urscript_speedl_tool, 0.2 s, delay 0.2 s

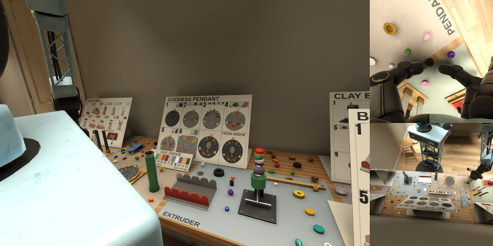R -481 339 677, -3 100 -1, -92 -3 -39, 30, tips 0 -28 158, 30 125 157, 0 25 160, -30 124 157. Camera 1141, -2 26 97, 100 8 0

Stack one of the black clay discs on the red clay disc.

speedl(in_tool([0.004, -0.003, 0.028, 0.00, 0.00, 0.00]), a=5)
rq_move(204)
set_thumb([0.000, 0.000, 0.000])
set_index([0.000, 0.000, 0.000])
set_middle([0.000, 0.000, 0.000])
set_ring([0.000, 0.000, 0.000])
